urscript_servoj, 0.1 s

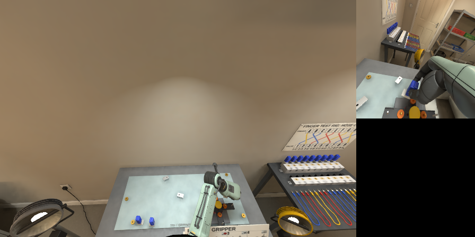R joints 21 4 102 -35 -86 83, 511 -280 227, 25 -6 -97, -21 -98 0, 10, tips 19 36 148, 22 75 150, 8 55 76, -14 51 67. Torso joints 835. Base. Camera 117 6 1070, 80 5 -60, 7 -100 0
servoj([0.3594, 0.0756, 1.7739, -0.6037, -1.5026, 1.4437])
rq_move(233)
set_thumb([0.019, 0.036, 0.148])
set_index([0.022, 0.075, 0.150])
set_middle([0.008, 0.055, 0.076])
set_ring([-0.014, 0.051, 0.067])
set_torso([0.835])
set_base([0.000, 0.000, 0.0000])

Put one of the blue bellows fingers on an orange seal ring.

servoj([0.3406, 0.0256, 1.8232, -0.5543, -1.4363, 1.3396])
rq_move(255)
set_thumb([0.022, 0.053, 0.143])
set_index([0.024, 0.059, 0.145])
set_middle([0.008, 0.054, 0.076])
set_ring([-0.013, 0.051, 0.067])
set_base([0.000, 0.000, 0.0001])
